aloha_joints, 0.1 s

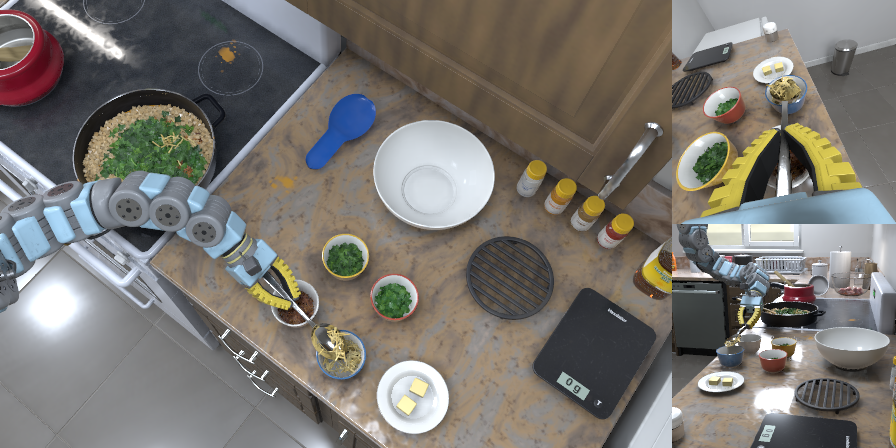R joints -54 -1 -25 29 90 21 48, 470 282 103, 80 -13 -59, -15 -99 3, 2. Torso joints 536. Base. Camera 737 8 1375, -20 33 -92, 87 48 -1
[-0.948, -0.020, -0.435, 0.502, 1.565, 0.374, 0.830, 0.03, 0.536, 0.000, 0.000, 0.000]

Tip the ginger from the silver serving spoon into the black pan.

[-0.970, -0.019, -0.394, 0.482, 1.516, 0.382, 0.967, 0.00, 0.536, 0.000, 0.000, 0.000]
